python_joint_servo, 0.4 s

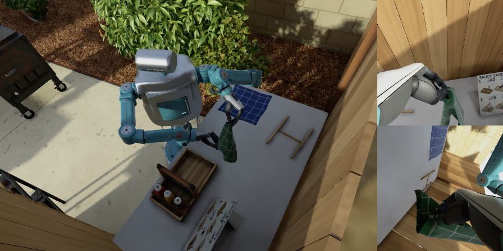R joints 95 9 -95 92 50 -15 -38, 519 196 243, 76 53 -38, -57 82 0, 0, tips 16 44 125, 23 51 126, 5 46 124. L joints 112 54 -60 114 66 -110 116, 519 272 442, 46 -35 -82, -55 -83 5, 0, tips 19 -44 121, 23 -56 126, 5 -37 120. Torso joints 279. Base. Camera 1123 79 1330, -59 -1 -81, 19 97 -15
right.servo_j([1.661, 0.163, -1.653, 1.614, 0.875, -0.270, -0.668])
right.gripper.move(0.000)
right.move_thumb(0.016, 0.044, 0.125)
right.move_index(0.023, 0.051, 0.126)
right.move_middle(0.005, 0.046, 0.124)
left.servo_j([1.955, 0.935, -1.046, 1.997, 1.159, -1.927, 2.029])
left.gripper.move(0.000)
left.move_thumb(0.019, -0.044, 0.121)
left.move_index(0.023, -0.056, 0.126)
left.move_middle(0.005, -0.037, 0.120)
torso.move(0.279)
base.move(0.000, 0.000, 0.000)

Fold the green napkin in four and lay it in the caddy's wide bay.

right.servo_j([1.655, 0.168, -1.648, 1.623, 0.868, -0.277, -0.665])
right.move_thumb(0.019, 0.077, 0.108)
right.move_index(0.019, 0.034, 0.118)
right.move_middle(0.005, 0.033, 0.116)
left.move_thumb(0.019, -0.065, 0.111)
left.move_index(0.019, -0.033, 0.115)
left.move_middle(0.005, -0.036, 0.120)
